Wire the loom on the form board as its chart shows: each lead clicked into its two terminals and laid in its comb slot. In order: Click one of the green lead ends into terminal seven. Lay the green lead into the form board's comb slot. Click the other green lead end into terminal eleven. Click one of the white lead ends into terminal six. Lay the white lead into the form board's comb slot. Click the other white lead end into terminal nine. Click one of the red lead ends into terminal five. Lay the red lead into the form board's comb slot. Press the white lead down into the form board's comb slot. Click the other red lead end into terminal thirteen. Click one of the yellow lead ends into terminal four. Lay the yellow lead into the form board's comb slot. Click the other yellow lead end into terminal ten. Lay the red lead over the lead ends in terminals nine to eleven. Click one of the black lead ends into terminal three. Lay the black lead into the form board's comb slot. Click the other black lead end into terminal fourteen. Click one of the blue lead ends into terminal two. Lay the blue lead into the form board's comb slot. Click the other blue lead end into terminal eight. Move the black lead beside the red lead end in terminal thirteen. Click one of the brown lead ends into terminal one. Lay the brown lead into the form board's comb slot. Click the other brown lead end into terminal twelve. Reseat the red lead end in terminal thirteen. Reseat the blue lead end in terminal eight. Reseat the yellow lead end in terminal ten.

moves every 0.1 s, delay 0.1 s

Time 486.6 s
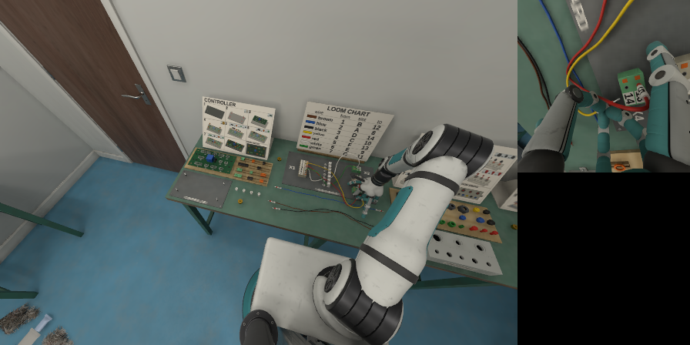C557 R641719355494599490600507505004t500492633i592470644m506509634r494509634l401468641e608575311

R501498503i497501501
R500497502500500501500
R500495503500500503500
R500494503500501506500
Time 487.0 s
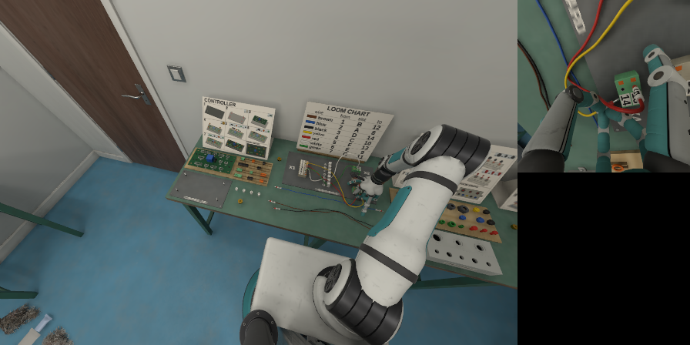C557 R640718356491599489599510505004t500492633i590471644m506509634r493509634l404469643e609576311

R500493504501501507500
R500492505502501508500
R500492506502501508500
R499495503502500508500i499500501r506492492l496499497
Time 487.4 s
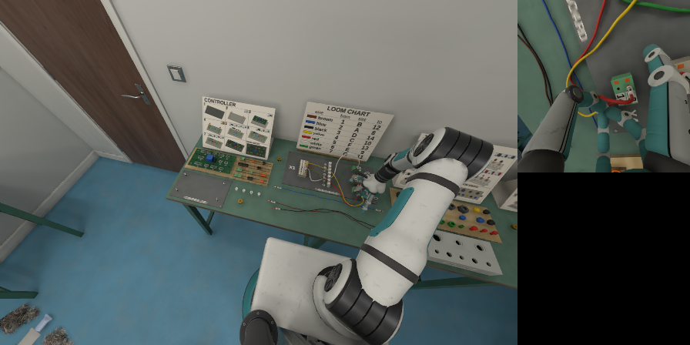C557 R640715358479597491598521504004t500492633i590471644m506509634r493508634l405469643e611577310

R500495503503500505500
R501495502503501502500
R502496503503501500500
R501496504503500500500
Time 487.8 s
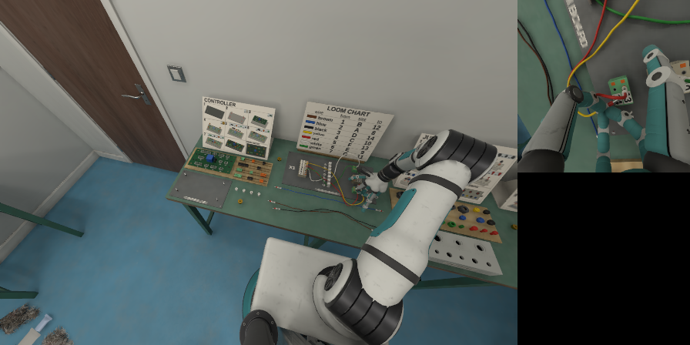C557 R640714360476597495597524505004t500492633i589471645m506509634r493508634l405469643e612577309

R501497504503500500500
R502497504503500500500
R501498504
R501499504
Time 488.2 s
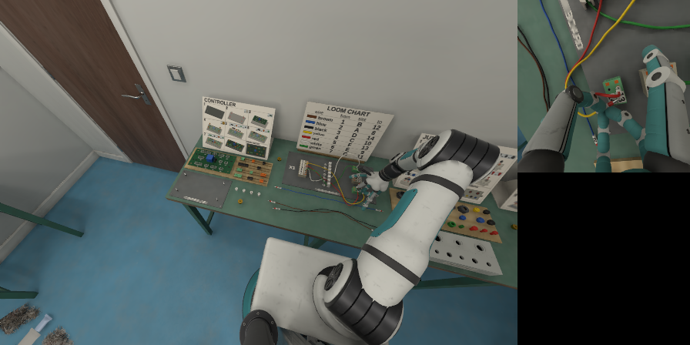C557 R641713362476597498597524506004t500492633i589471645m506509634r493508634l405469643e612577309

hold
R500499500
hold
hold
R499499490500500497500
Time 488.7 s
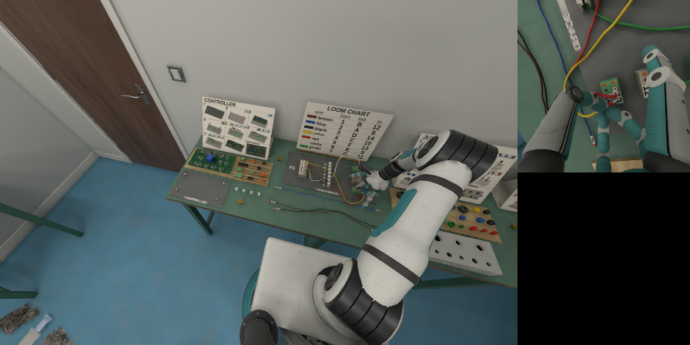C557 R641713362476597498597524506004t500492633i589471645m506509634r493508634l405469643e612577309

R498500481499500493500
R497503479498500491500
R498506483497500491500
R499510490497500492500
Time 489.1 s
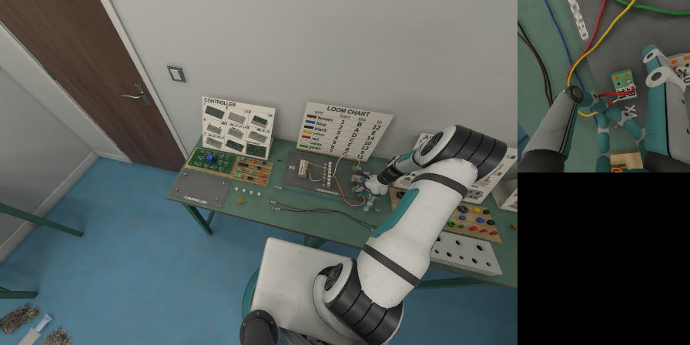C557 R641715355487599496599513505004t500492633i589471645m506509634r493509634l405469643e610572308

R499512496497500493500
R499509501
R499503504
R499500504
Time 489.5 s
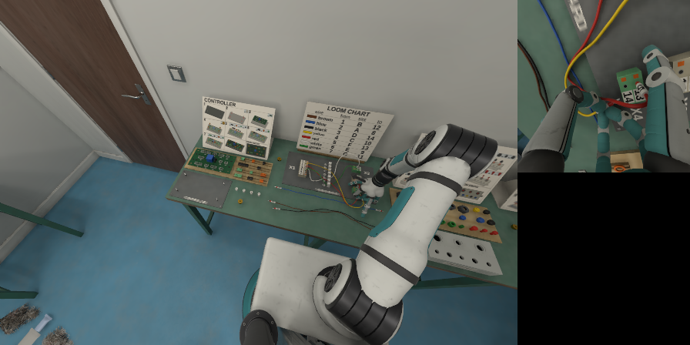C557 R641719355493600493600507505004t500492633i589471645m506509634r493509634l405469643e609574310

R499500503
R500500502
R500499503
hold
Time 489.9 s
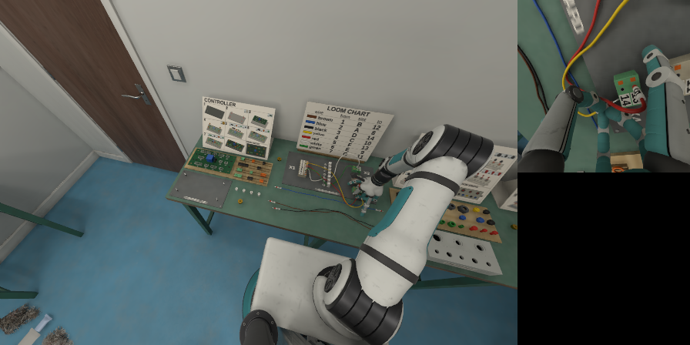C557 R641719356493599493600507505004t500492633i589471645m505509634r493509634l405469643e609575311

hold
R501497503500500501500
R501496503500500503500
R500495504500500504500
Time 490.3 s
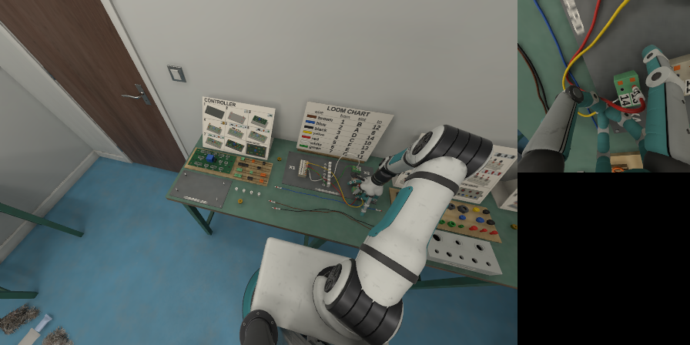C557 R641719356491599492599509505004t500492633i589471645m505509634r493508634l405469643e609576311

R500494505501500505500
R500493505501500505500
R500493505501500505500
R500494505501500505500
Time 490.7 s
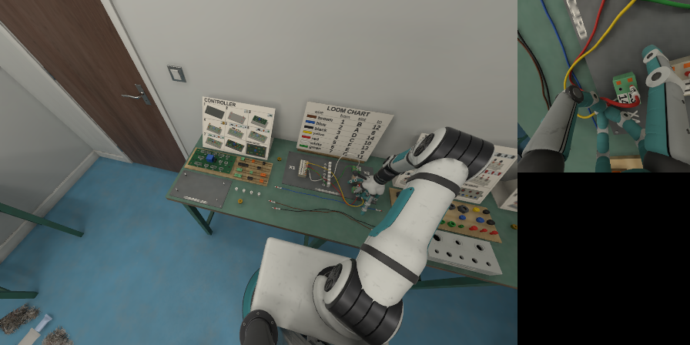C557 R640717357484598492598517505004t500492633i589471645m504509634r492508634l405469643e611577311

R500495504502501505500
hold
R500498501
hold
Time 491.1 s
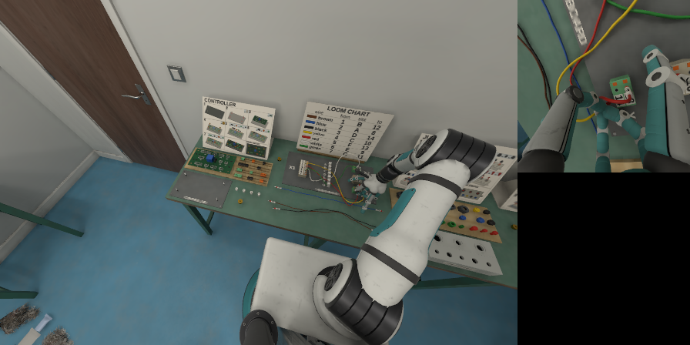C557 R640716358479598494598521505001t500492634i589471645m504505631r492508633l405469643e612577310

hold
R500497500501500502500
R499496502501500503500
R500496503501500502500
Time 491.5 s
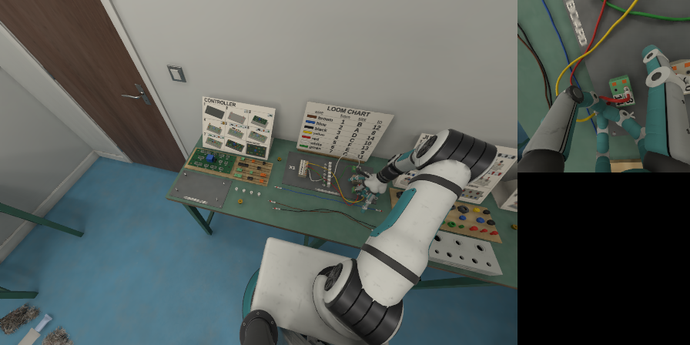C557 R640715359477597494597523505001t500492634i589471645m504504630r492508633l405469643e612577310

R501496503502500501500
R502496503
R502496503502500500500
R501496504502500500500
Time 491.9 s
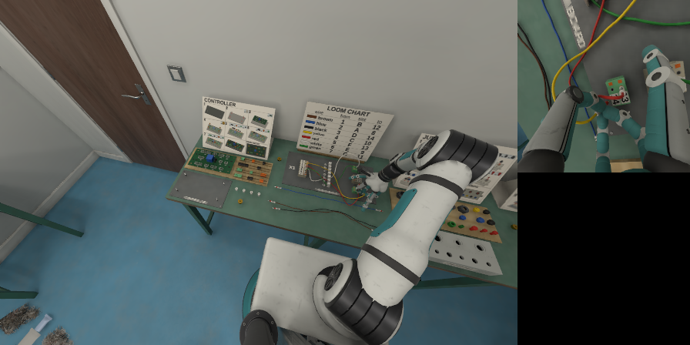C557 R641714360476597497597524505001t500492633i589471645m504504630r492508633l405469643e612577309

R501497505502501500500
R501498505
R501499504501500500500
hold
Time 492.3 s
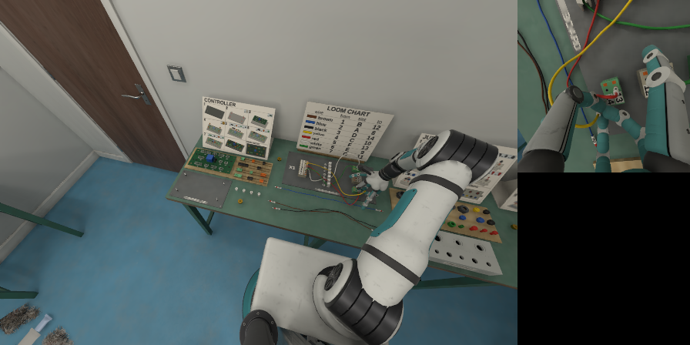C557 R641713362476597498597524505001t500492633i589471645m504504630r492508634l405469643e612578309

hold
hold
hold
hold
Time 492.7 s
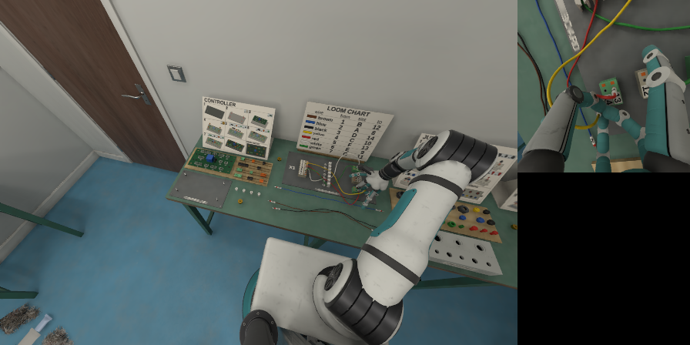C557 R641713363476597499597524505001t500492633i589471645m504504630r493508634l405469643e613578309

hold
hold
hold
R498497496
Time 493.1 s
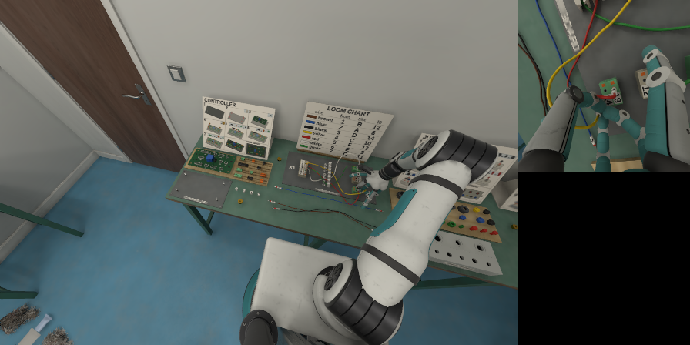C557 R641713363476597499597524505000t500493633i589471645m504504630r493508634l405469643e613578309

R498494492t500509492m496496496r508491492
R499489492
R499484492
R500479493498498499500
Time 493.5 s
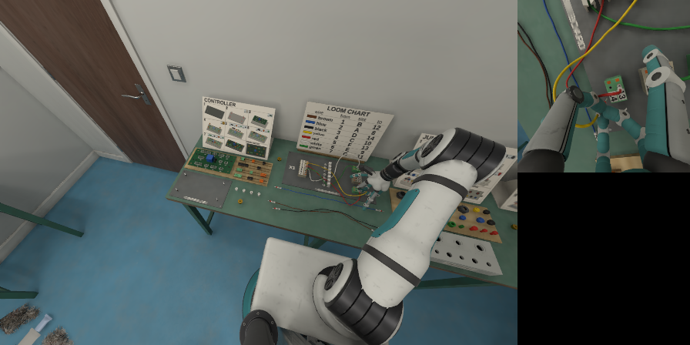C557 R641709360476597499597524505000t500493633i589471645m504504630r493508634l405469643e612573307

R500476492496497498500
R501475493496497498500
R501475493496497498500
R503474496495496498500
